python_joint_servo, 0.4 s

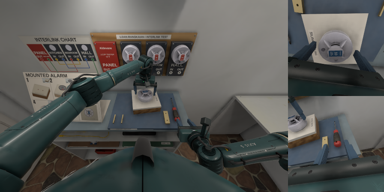R joints 61 59 -118 144 -24 -89 -74, 364 -206 910, 88 -2 -47, -2 -100 1, 46. L joints 77 -3 -76 46 -109 92 -140, 569 -12 921, -1 0 -100, 11 99 0, 110. Torso joints 420. Base. Head -1 45. Camera 111 -1 1350, 71 -1 -71, -1 -100 0
right.servo_j([1.067, 1.034, -2.056, 2.505, -0.416, -1.554, -1.285])
right.gripper.move(0.046)
left.servo_j([1.341, -0.053, -1.321, 0.796, -1.911, 1.602, -2.437])
left.gripper.move(0.110)
torso.move(0.420)
base.move(0.000, 0.000, 0.000)
head.move(-0.009, 0.785)

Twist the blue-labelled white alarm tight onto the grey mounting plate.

left.servo_j([1.330, 0.191, -1.275, 1.273, -1.932, 1.565, -2.236])
